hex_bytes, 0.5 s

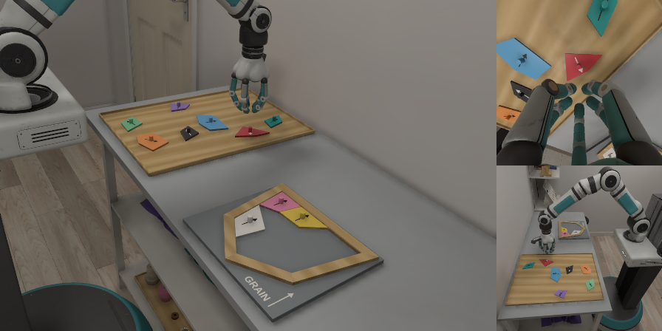R 34 532 1237, 0 100 0, 29 0 -96, 25, tips 0 -21 147, 19 -6 147, 12 16 146, -12 16 147, -19 -6 147. Base. Camera 641, 3 51 86, 100 -6 0

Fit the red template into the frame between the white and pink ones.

8177C57FD7F87F9824D7E800800800800800800800800800800800800800800800800800800
